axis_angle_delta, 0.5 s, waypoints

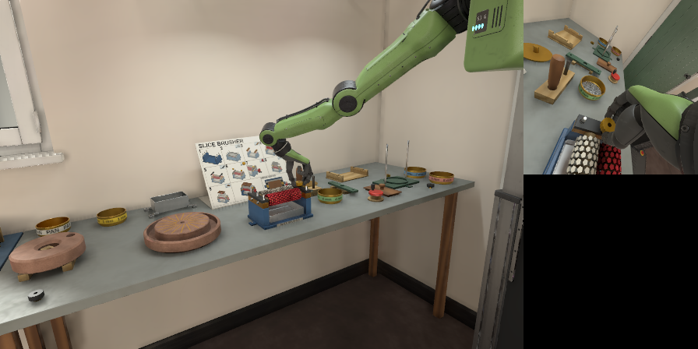R 419 -477 124, -2 0 -100, -99 -16 2, 22, tips 15 29 124, 24 67 125, 6 65 125, -11 43 55. Base. Camera 627 599 438, -6 -97 -25, -100 8 -5

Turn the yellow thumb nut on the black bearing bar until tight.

position: 0.0 0.0 0.0; rotation: -0.16 -0.97 -0.17 0.1; gripper: 0.7; thumb: 0.5 1.6 -0.5; index: -0.1 -0.9 -0.2; middle: 0.0 -0.8 -0.3; ring: 0.0 0.0 0.0
base: 0.0 0.0 0.0
